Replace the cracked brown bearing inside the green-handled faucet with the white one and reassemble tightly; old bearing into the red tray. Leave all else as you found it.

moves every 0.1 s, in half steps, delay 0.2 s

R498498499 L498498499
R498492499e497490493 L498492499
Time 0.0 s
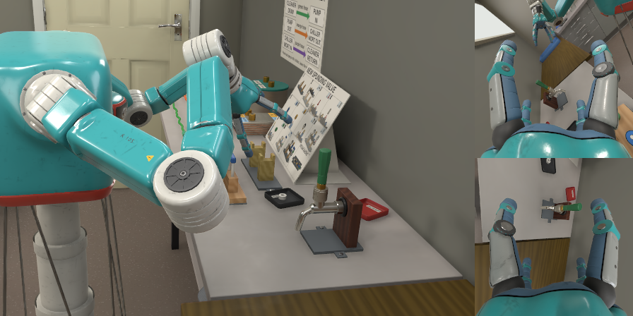C521 R512584509544574551588474462126t500427623i572500623m500572623r428500623e487582421 L491585610512507401401504489126t500573623i573500623m500427623r427500623e424619652

R498478499e494462487 L498478499e496478507
R497460501e492438486 L498460499e497460510
R497450501e494432487 L497450501e497452510
R498446499e495434490 L497446501e498450508
R498452499e495442492 L498452499e497454505
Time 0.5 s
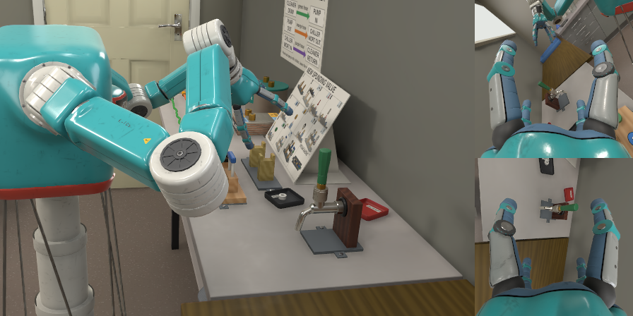C521 R512576510544574551588474461126t500427623i572500623m500572623r428500623e486571419 L491578610512507401401504489126t500573623i573500623m500427623r427500623e424611654

R498456499e495444492 L498454499e498456503
R498462499e494450491 L498462499e496460502
R498476499e492462490 L498476499e493468500
Re494480494 Le495486501
hold
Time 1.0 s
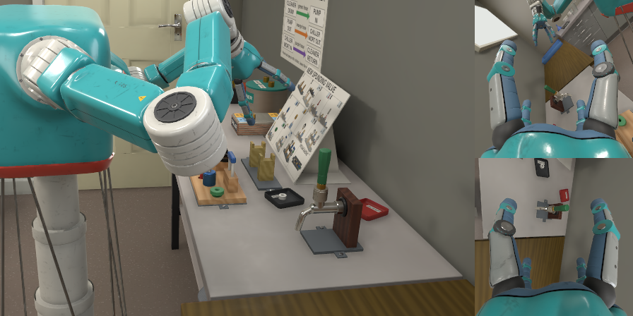C521 R512566509544574551588474462126t500427623i572500623m500572623r428500623e485556417 L491568610512507401401504489126t500573623i573500623m500427623r427500623e423600654

hold
hold
hold
B499500504
B495500514
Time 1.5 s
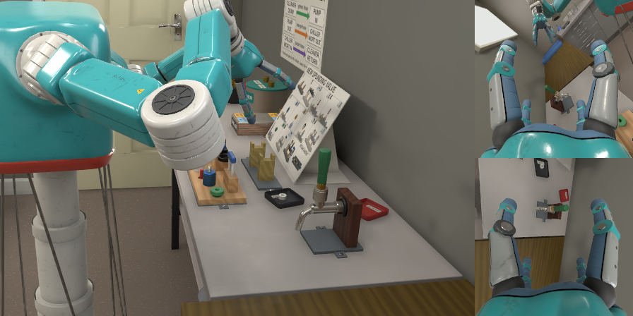C521 R512566509544574551589474462126t500427623i572500623m500572623r428500623e484556416 L491568610512507401401504488126t500573623i573500623m500427623r427500623e423600655

B489500531
R493496500 L491496499 B484500546
L490496501 B480501558
R497496501 B477503568
L502498501 B475504578
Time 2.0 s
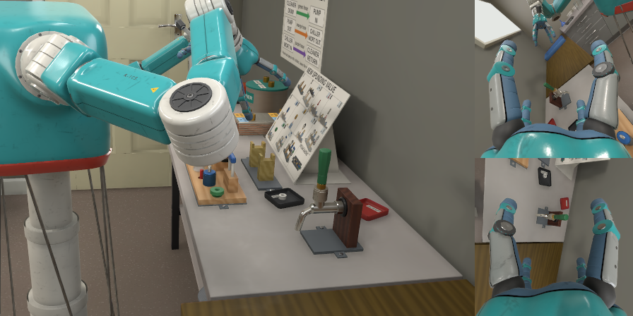C521 R508566518538574556592474471126t500427623i572500623m500572623r428500623e491556423 L476568616522507403403504478126t500573623i573500623m500427623r427500623e404600653

R501498503 B476504585
L497498501 B477506587
B480507582
B484509573
B490510558
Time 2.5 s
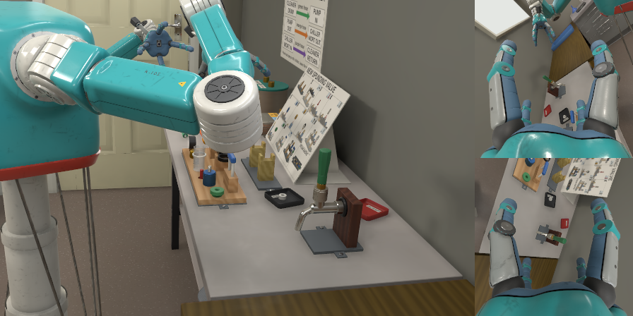C521 R499566535526574562596474491126t500427623i572500623m500572623r428500623e501556438 L447568624542507409409504458126t500573623i573500623m500427623r427500623e368600645

R501498498 L503498499 B496511539
B501512527
L503498499 B505513525
B508513529
B511514536
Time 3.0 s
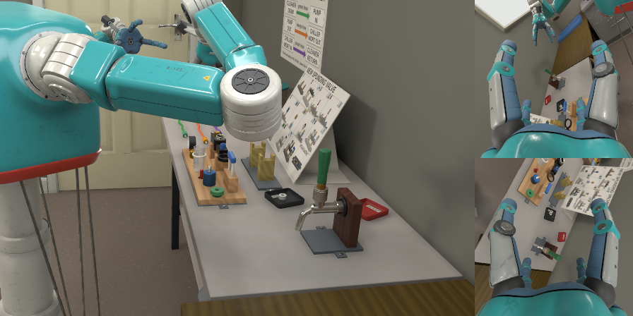C521 R495566548518574565596474504126t500427623i572500623m500572623r428500623e510556452 L432568629554507416416504447126t500573623i573500623m500427623r427500623e351600640

B513516541
B514517545
B515518548
R500498500 B516520552
L499498502 B516522553
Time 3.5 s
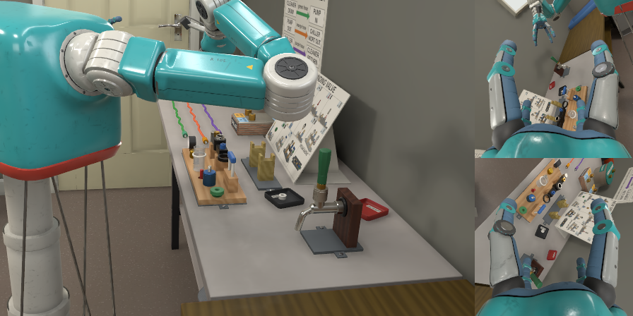C521 R492566576502574567593474525126t500427623i572500623m500572623r428500623e529556487 L412568642571507430430504429126t500573623i573500623m500427623r427500623e331600633

B516523552
B515525549
B513528542
B511530533
L500498500 B509531523
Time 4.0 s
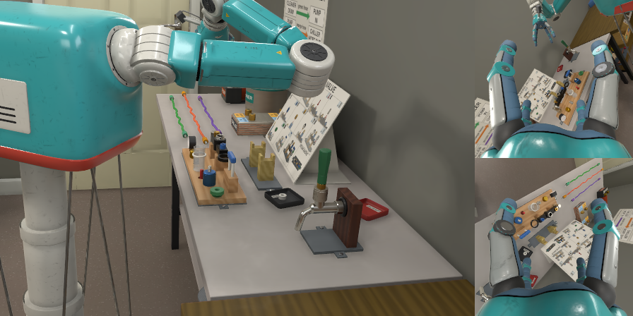C521 R480566612483574565582474551126t500427623i572500623m500572623r428500623e540556532 L385568652588507453453504412126t500573623i573500623m500427623r427500623e311600622

B506533511
B504534498
R500496493
hold
R500496493
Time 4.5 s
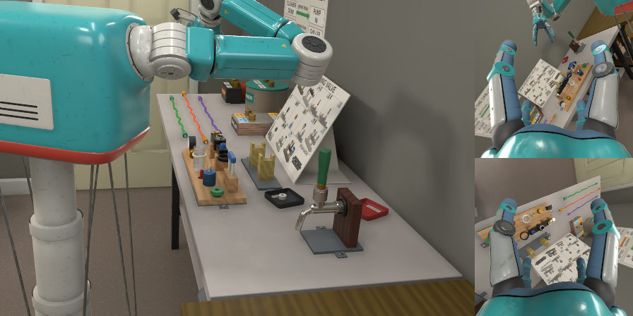C521 R477566620479574564579474555126t500427623i572500623m500572623r428500623e542556548 L380568655591507458458504409126t500573623i573500623m500427623r427500623e306600619

hold
hold
hold
hold
hold
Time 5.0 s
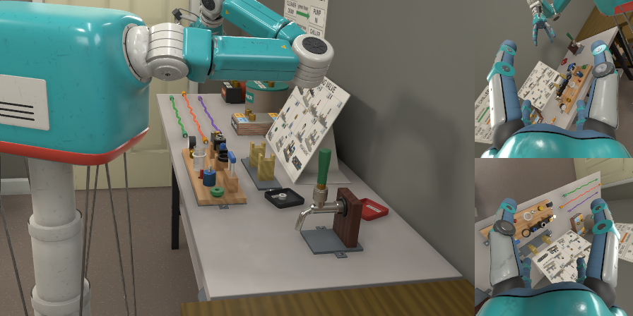C521 R478566618481574565580474554126t500427623i572500623m500572623r428500623e542556545 L382568655590507457456504410126t500573623i573500623m500427623r427500623e308600620

hold
hold
R511498486496504500500t500506500i494500500m500494500r506500500 B500500500
R525500471493508500500t500512500i488500500m500488500r512500500
R542504453487512499500t500511500i489500500m500489500r511500500
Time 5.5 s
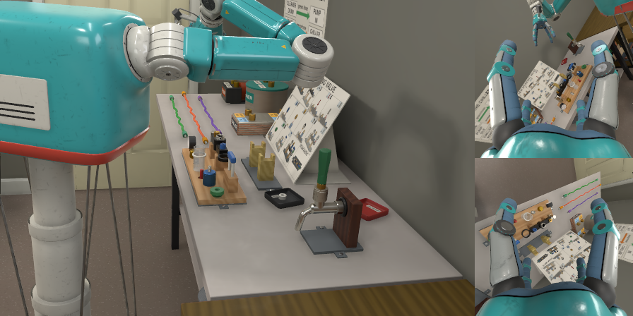C521 R479566618481575564581474553126t500429623i571500623m500571624r429500624e542555544 L382568655590507457456504410126t500573623i573500623m500427623r427500623e308600621

R557506434482518499500t500509499i490500499m500490499r510500499
R563506423480520498500t500506499i490500499m500490499r510500499
R564506424479522499500t500505500i496500500m500496500r504500500e498460398
R567508428480522498500t500505500i495500500m500495500r505500500e494496417
R566508430480522498500t500499501i492500500m500492500r508500500e495532439
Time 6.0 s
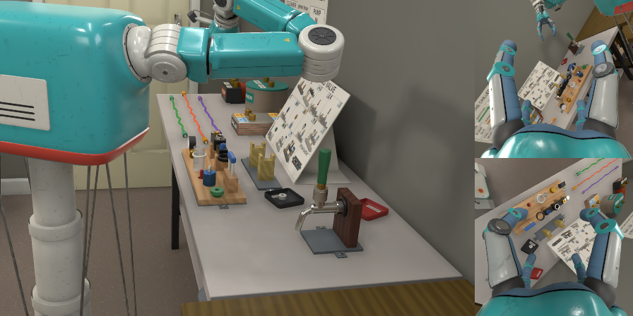C521 R496568599493585552589482542097t500444623i555500623m500555623r445500623e544546521 L382568655590507457457504410126t500573623i573500623m500427623r427500623e308600620

R569512425480524495500t500497500i499500500m500499500r501500500e495554450 Le502500501
R571516421481526493500t500503500i499500500m500499500r501500500e492552448
R569522425483526494500t500514500i483500499m500483499r517500499e485534440
R569528425483526494500t500503500i501500500m500501500r499500500e480522425
R568534427484526492500t500499500i504500500m500504500r496500500e476518420
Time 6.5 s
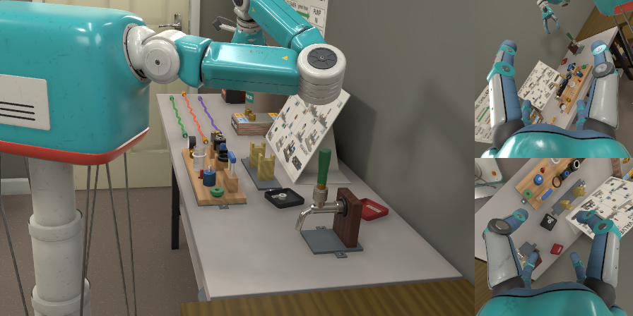C521 R515574578507593537596484524078t500452624i544500623m500544623r456500623e542557505 L382568655590507457457504410126t500573623i573500623m500427623r427500623e308600620

R567538428485524491500e470506421
R564542429485524491500e467500419
R563544431486524492500e463494422
R566544430487526490500e462502428
R566542430488524488500e463518442
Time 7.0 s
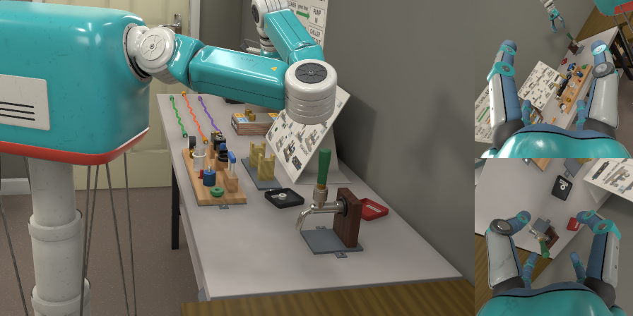C521 R534585558521596520597478504090t500448624i551500623m500551623r449500623e534559483 L382568655590507457457504410126t500573623i573500623m500427623r427500623e308600620

R559538437488522488500
R550536444489520491500
R535526461492514493500 L500498500
R523514474496508495500
R510504487499504497500
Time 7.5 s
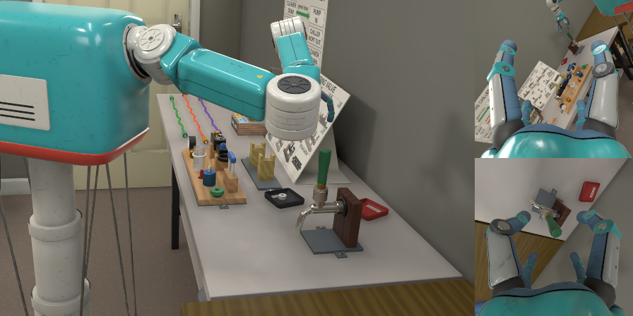C521 R547594544531595508595470490090t500448624i551500623m500551623r449500623e526563471 L382568655590507457457504410126t500573623i573500623m500427623r427500623e308600620

R503500495
hold
hold
hold
hold
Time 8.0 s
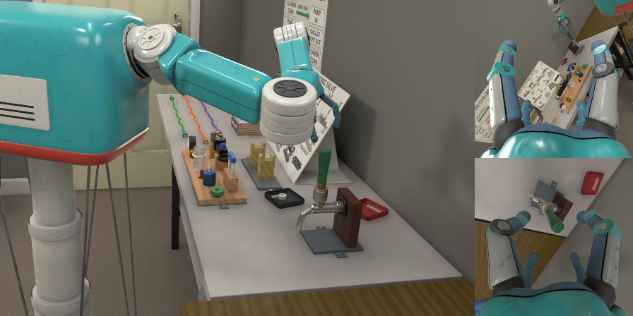C521 R548595542532594507594469488090t500448624i551500623m500551623r449500623e524564470 L382568655590507457457504410126t500573623i573500623m500427623r427500623e308600620

hold
R500496500
hold
hold
R505502499501506505500t500504500i498500500m500498500r502500500
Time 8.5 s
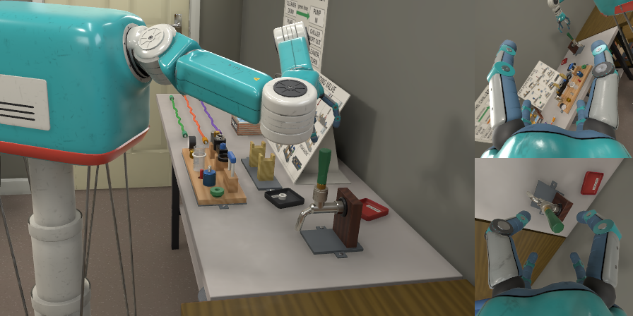C521 R548595543532594507594469488090t500448624i551500623m500551623r449500623e525564470 L382568655590507457457504410126t500573623i573500623m500427623r427500623e308600620

R512506500501514510500t500512500i489500500m500489500r511500500
R521512501502520515500t500512500i488500500m500488500r512500500
R525516501502522520500i488500500m500488500r512500500
R525518501501524522500t500504500i495500500m500495500r505500500
R522518502501526522500t500505500i495500500m500495500r505500500
R521520501500528519500t500501500i499500500m500499500r501500500
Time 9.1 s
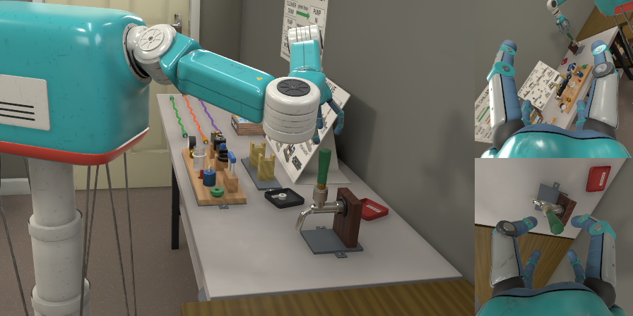C521 R553599543518598504594483471065t500460624i539500623m500539623r461500623e527564473 L382568655590507457457504410126t500573623i573500623m500427623r427500623e308600620

R516522500501528514500t500510498i486500497m500486497r514500497
R507526500501530514500t500503500i497500500m500497500r503500500
R503528499500530512500t500509497i488500497m500488497r512500497
R501524498499526509500t500498500i503500501m500503501r497500501
R500518500500520507500
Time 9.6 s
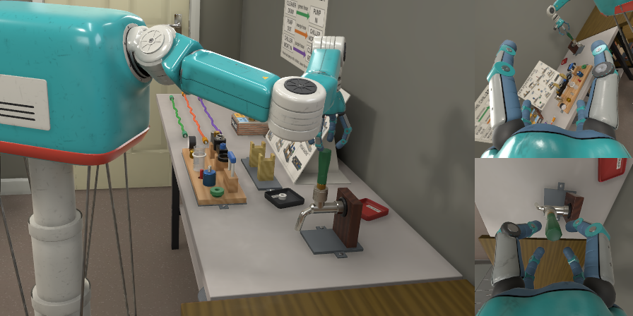C521 R556606543504600501584497446049t500468623i531500622m500531622r469500622e529565477 L382568655590507457457504410126t500573623i573500623m500427623r427500623e308600620

R500514500500516504500
R501510498498516503500t500498501
R501504498499532502500
R500500500502552501500i501500500m500501500r499500500e500500500
R498498499502576501500e500482496
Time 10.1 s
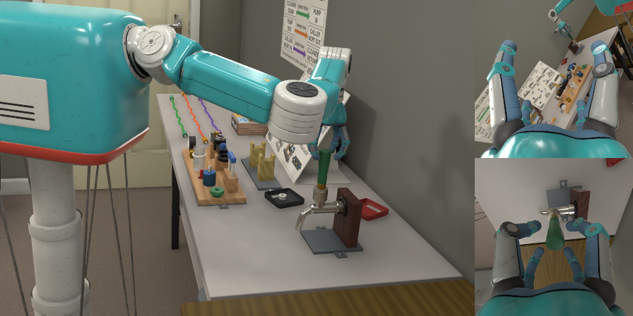C521 R557610543500600499574500432055t500465623i534500623m500534623r466500623e530566478 L382568655590507457457504410126t500573623i573500623m500427623r427500623e308600620

R499496497500594500500
R499496497500600500500
R498498499502602501500
R500498500502602501500
R500498500502604501500
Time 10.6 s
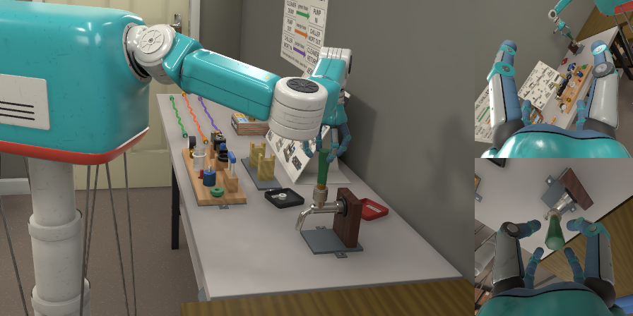C521 R556610543500600500494500400055t500465623i534500623m500534623r466500623e529566477 L382568655590507457457504410126t500573623i573500623m500427623r427500623e308600620

R500498500499604502500e502484497
R500498500499602502500e503476495
R499498497500602500500
R499498497502604501500
R500498500502604501500
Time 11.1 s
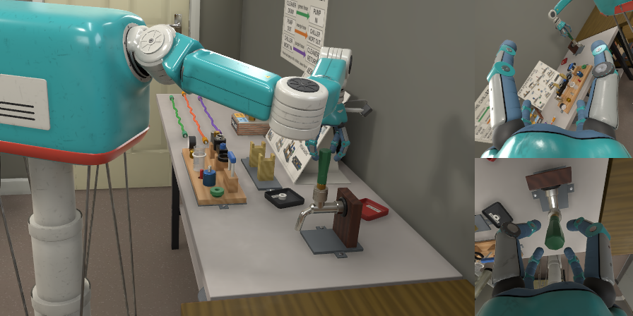C521 R557610543500600500414500448056t500465623i534500623m500534623r466500623e530565477 L382568655590507457457504410126t500573623i573500623m500427623r427500623e308600620

R500498500502602501500
R498498499499602502500e501492498
R498496499499602502500e504478500
R501498498502602501500
R501498498502602501500
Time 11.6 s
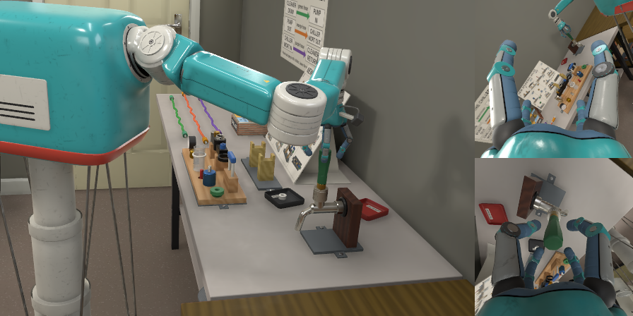C521 R556610543500600500405500533056t500465623i534500623m500534623r466500623e530564477 L382568655590507457457504410126t500573623i573500623m500427623r427500623e308600620

R501498498501602503500
R500498500499602502500
R498498499500590500500
R498498499500574500500e498506499
R500498500502554501500
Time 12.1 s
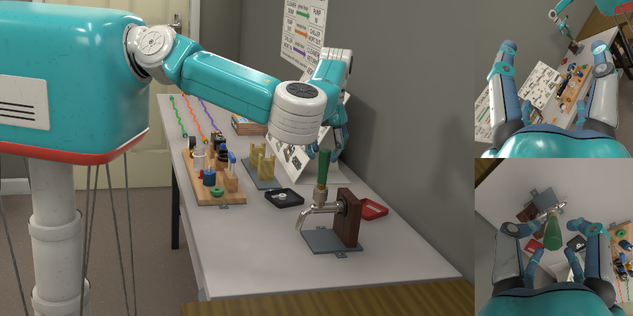C521 R557610543500600500471500596056t500465623i534500623m500534623r466500623e529568478 L382568655590507457457504410126t500573623i573500623m500427623r427500623e308600620

R500498500502534501500
R499498497500516500500
hold
hold
R500498500
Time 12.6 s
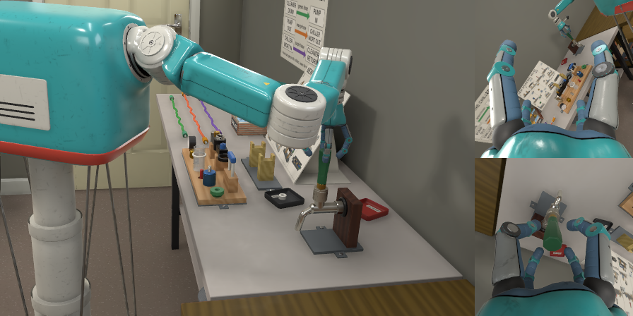C521 R557610543500600500507500600056t500465623i534500623m500534623r466500623e529568478 L382568655590507457457504410126t500573623i573500623m500427623r427500623e308600620

hold
hold
hold
Rt500505500i495500500m500495500r505500500
hold
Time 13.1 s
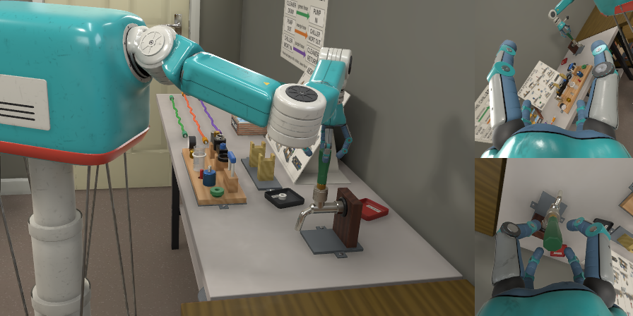C521 R557610543500600500507500600056t500465623i534500623m500534623r466500623e529568478 L382568655590507457457504410126t500573623i573500623m500427623r427500623e308600620

R501498498t500505500i495500500m500495500r505500500
Rt500505500i495500500m500495500r505500500
R501500498t500505500i495500500m500495500r505500500
Rt500505500i495500500m500495500r505500500
Rt500505500i495500500m500495500r505500500
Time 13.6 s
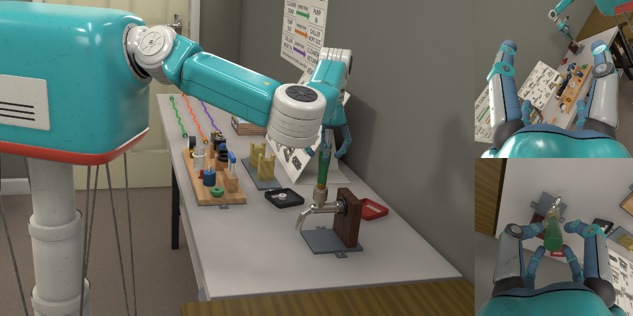C521 R557611543500600500507500600041t500473623i527500623m500527623r473500623e529568478 L382568655590507457457504410126t500573623i573500623m500427623r427500623e308600620

R501498498t500505500i495500500m500495500r505500500
R501500498t500505500i495500500m500495500r505500500
Rt500505500i495500500m500495500r505500500
Rt500501500i495500500m500495500r505500500
R500498500t500502499i498500499m500498499r502500499
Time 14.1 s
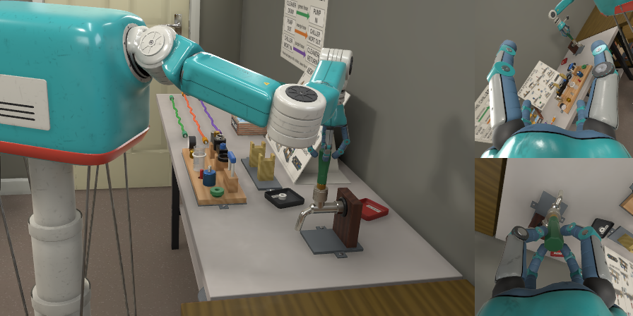C521 R557611543500600500507500600028t500480624i521500623m500521623r479500623e529568478 L382568655590507457457504410126t500573623i573500623m500427623r427500623e308600620

Rt500513494i482500491m500482491r518500491
Rt500524486i469500479m500469479r532500479
Rt500530479i461500468m500461468r539500468
R500498500500498500500i462500470m500462470r537500470
R500496500500486500500t500528480r537500470
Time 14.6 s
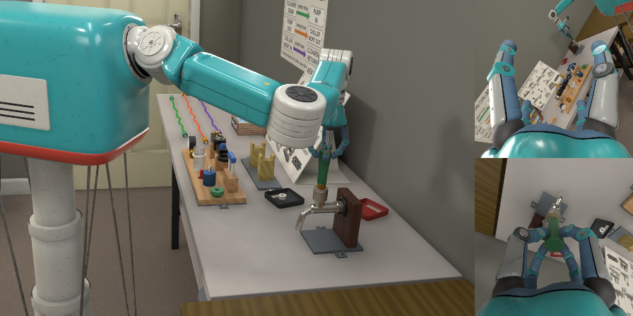C521 R557611543500600500507500600023t500482623i519500622m500519622r482500622e529568478 L382568655590507457457504410126t500573623i573500623m500427623r427500623e308600620

R500496500500472500500
R500496500500454500500t500528481
R500496500501436498500
R500496500501416498500
R500496500500402500500
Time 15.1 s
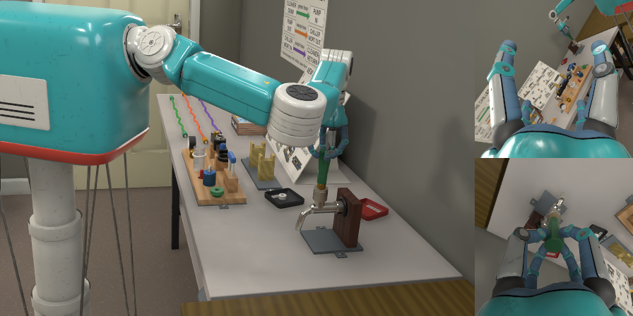C521 R557611543500600500480500598023t500482622i518500622m500518622r482500622e529567477 L382568655590507457457504410126t500573623i573500623m500427623r427500623e308600620

R500496500498392499500
R500496500499392497500
R500496500501394498500
R500496500501392498500
R500496500499392497500
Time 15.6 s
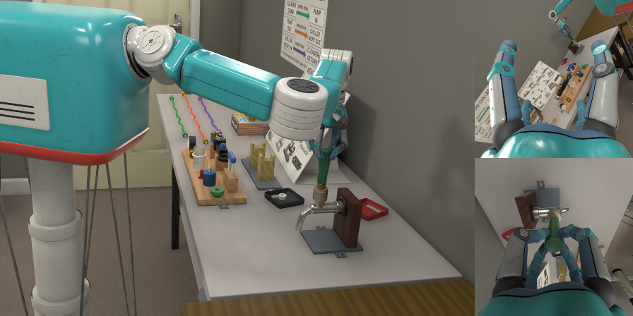C521 R557611543500600500406500533023t500482622i518500622m500519622r482500622e530564477 L382568655590507457457504410126t500573623i573500623m500427623r427500623e308600620

R500496500499392497500
R500496500500392500500
R500496500500394500500
R498496499499392497500
R498496499501392498500 L498498499
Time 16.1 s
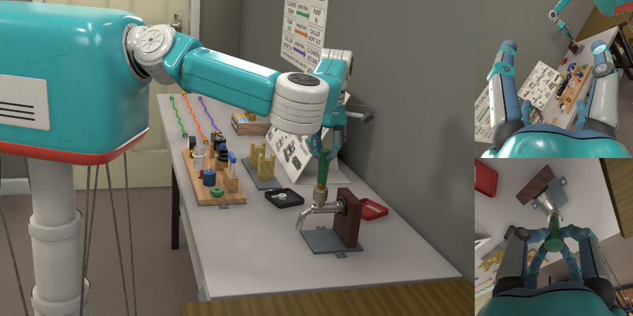C521 R557611543499600500421499438023t500482622i518500622m500519622r482500622e530561477 L382568655590507457457504410126t500573623i573500623m500427623r427500623e308600620

R500496500501394498500
R500496500501394498500
R500496500501392498500e502486501
R500496500501394498500
R500496500501392498500
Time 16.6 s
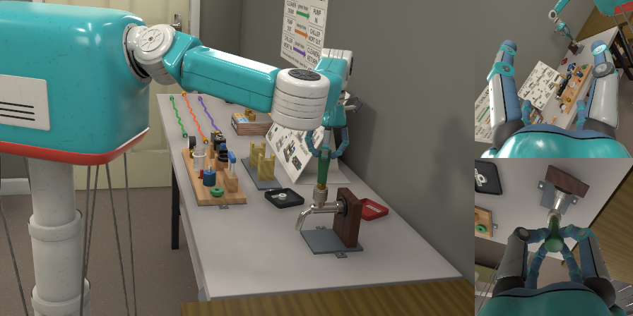C521 R557611543500600500510500401023t500482622i518500622m500519622r482500622e530559477 L382568655590507457457504410126t500573623i573500623m500427623r427500623e308600620

R500496500499392497500
R500496500499394497500
R500496500500392500500
R500496500500394500500
R500496500501394498500
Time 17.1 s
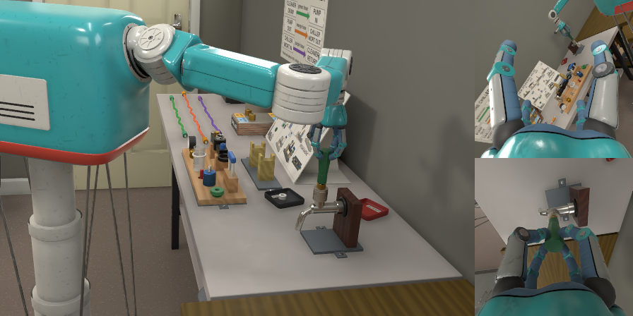C521 R557611543500600500585500447023t500482622i518500622m500519622r482500622e530557476 L382568655590507457457504410126t500573623i573500623m500427623r427500623e308600620

R500496500501392498500
R500496500501392498500
R500496500500394500500
R500496500500396500500
R500496500500412500500e502488501
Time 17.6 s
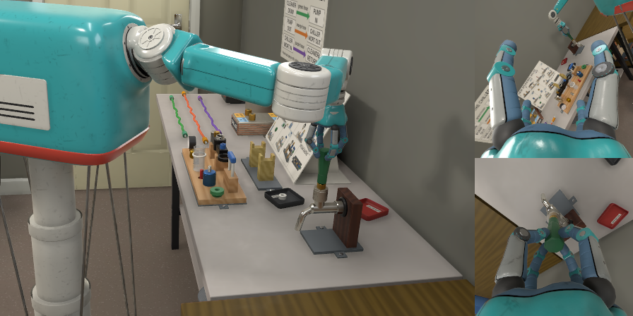C521 R557611543500600500586500552023t500482622i518500622m500518622r482500622e530556476 L382568654590507457457504410126t500573623i573500623m500427623r427500623e308600620

R500496500501430498500
R500496500501460498500
R500496500500486500500
hold
hold
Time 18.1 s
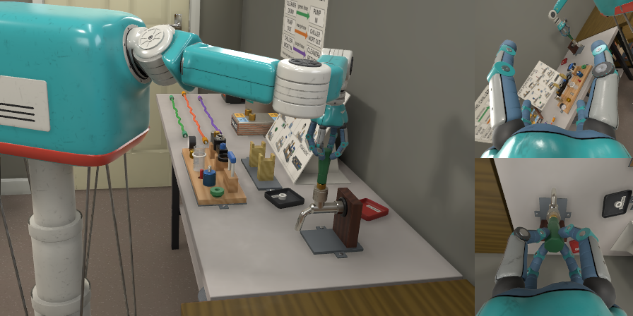C521 R557611543500600500549500587023t500482622i518500622m500518622r482500622e530555476 L382568655590507457457504410126t500573623i573500623m500427623r427500623e308600620

Rt500515492i478500488m500478488r522500488
Rt500501500i499500500m500499500r501500500
Rt500499500i501500500m500501500r499500500
R500498500500504500500t500498500i502500500m500502500r498500500
R500498500500524500500t500497499i503500499m500503499r497500499
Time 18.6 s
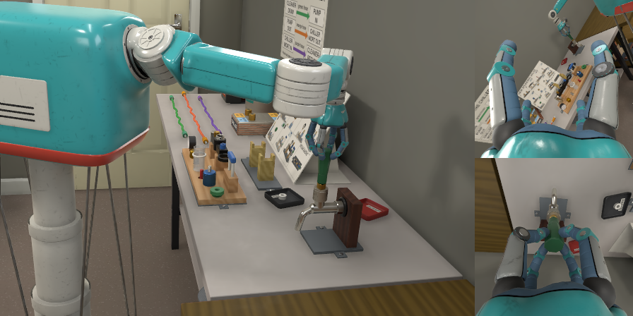C521 R557610543500600500549500587026t500480623i520500623m500520623r480500623e530555476 L382568655590507457457504410126t500573623i573500623m500427623r427500623e308600620

R500498500500552500500
R498498499500576500500
R498498499502592501500t500499500
R499498497502600501500i502500501m500502501r498500501
R499498497501604503500t500498501
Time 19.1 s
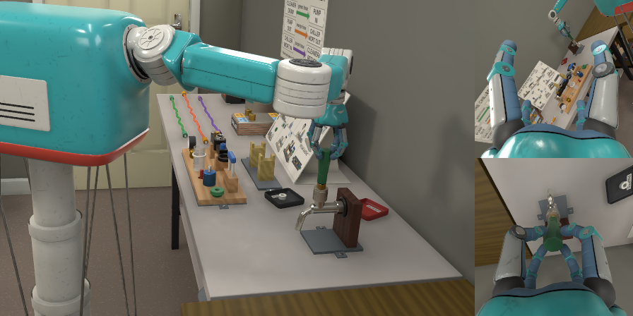C521 R557610543500600500587500550032t500477622i523500622m500523622r477500622e530556476 L382568655590507457457504410126t500573623i573500623m500427623r427500623e308600620

R498498499501602503500m500502501r498500501
R500498500499602502500i501500500
R500498500499602502500
R499498497500604500500
R499498497500604500500e498502496
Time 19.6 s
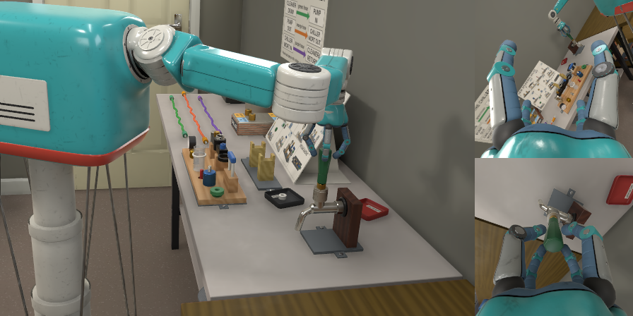C521 R557610543500600500591500458036t500475623i525500623m500525623r475500623e530557477 L382568655590507457457504410126t500573623i573500623m500427623r427500623e308600620

R498498499502602501500
R500498500502600501500
R501498498500602500500
R501498498499602502500
R498498499501602503500
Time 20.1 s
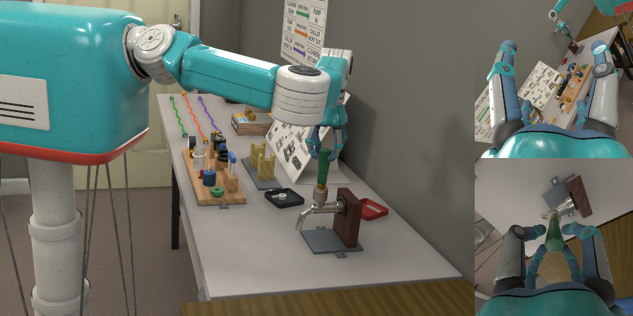C521 R557610543500600500517500401036t500475623i525500623m500525623r475500623e530559476 L382568655590507457457504410126t500573623i573500623m500427623r427500623e308600620

R498498499502602501500
R498498499500602500500e500500500
R500498500500602500500
R501496498500602500500
R499498497501602503500
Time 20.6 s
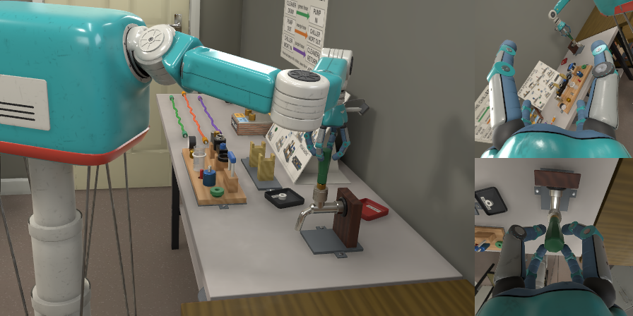C521 R557611543500600500436500423036t500475623i525500623m500525623r475500623e530560477 L382568655590507457457504410126t500573623i573500623m500427623r427500623e308600620

R500498500502602501500
R500498500500600500500
R498498499499602502500
R499498497501602503500
R501496498502604501500
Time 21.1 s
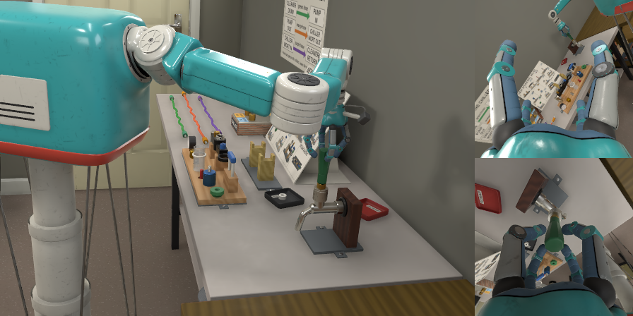C521 R557611543500600500400500508036t500475623i525500623m500525623r475500623e530563477 L382568655590507457457504410126t500573623i573500623m500427623r427500623e308600620

R500496500500604500500
R498498499500602500500
R500498500502602501500
R501498498502600501500
R501498498499584502500
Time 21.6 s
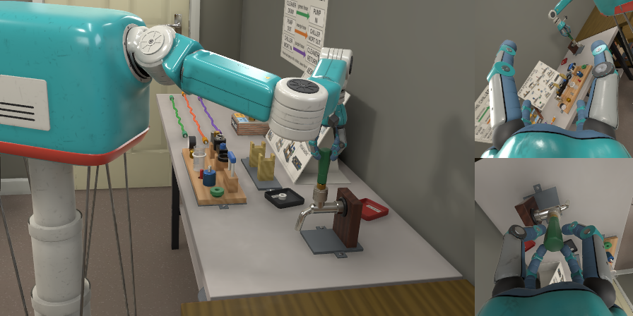C521 R557611543500600500459500591036t500475623i525500623m500525623r475500623e529566477 L382568655590507457457504410126t500573623i573500623m500427623r427500623e308600620

R498498499499566502500
R500498500502538501500
hold
R499498497500502500500
hold
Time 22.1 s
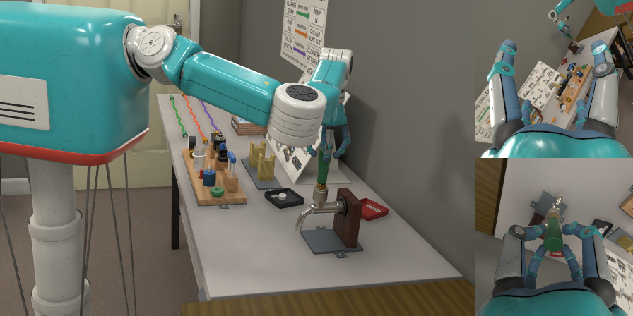C521 R557611543500600500507500600036t500475623i525500623m500525623r475500623e529568478 L382568655590507457457504410126t500573623i573500623m500427623r427500623e308600620

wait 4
R499498497
hold
hold
hold
Rt500505500i496500500m500495500r505500500
R500498500
Rt500505500i496500500m500495500r505500500
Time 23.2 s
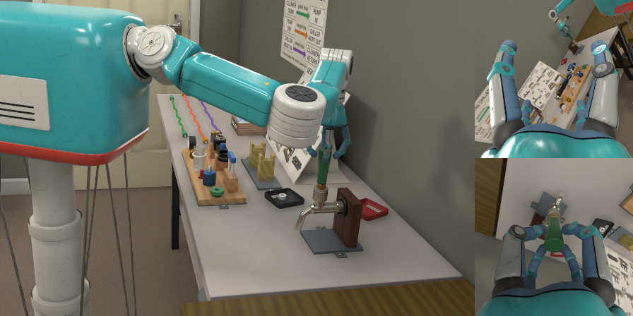C521 R557611543500600500507500600035t500476623i524500623m500524623r476500623e529568477 L382568655590507457457504410126t500573623i573500623m500427623r427500623e308600620

Rt500505500i495500500m500495500r505500500
Rt500501500m500499500r505500500
Rt500502499i499500500m500498499r502500499
Rt500510495i488500494m500486493r514500493
R500498500500494500500t500518490i477500486m500474485r525500485
R500498500500474500500t500523486i470500480m500468479r531500479
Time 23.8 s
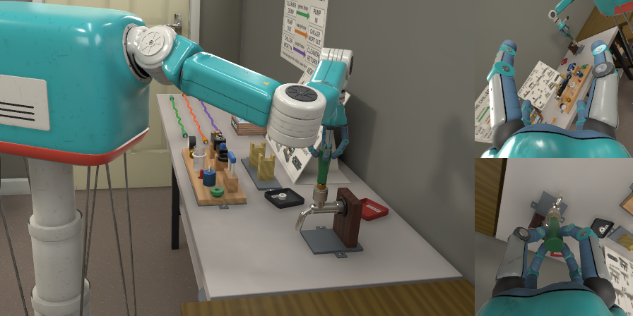C521 R557611543500600500507500600025t500481623i520500623m500520623r481500623e529568478 L382568655590507457457504410126t500573623i573500623m500427623r427500623e308600620

R500496500500450500500t500522487i471500481m500469480r530500480
R500496500501424498500
R498496499501406498500m500470481
R498496499499400497500
R500496500498398499500
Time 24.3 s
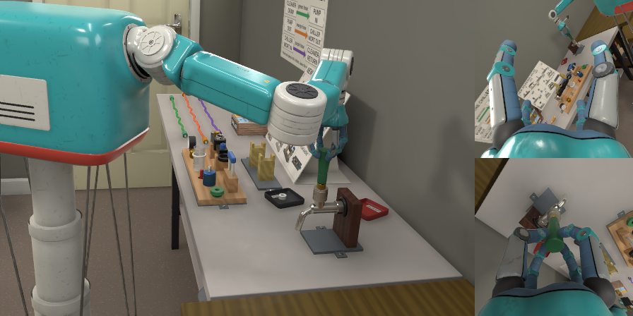C521 R557611543500600500455499589023t500482622i519500622m500519623r482500623e529566477 L382568655590507457457504410126t500573623i573500623m500427623r427500623e308600620

R498496499498396499500e503482499
R499496497501398498500
R499496497501398498500
R499496497498398499500
R499496497498398499500
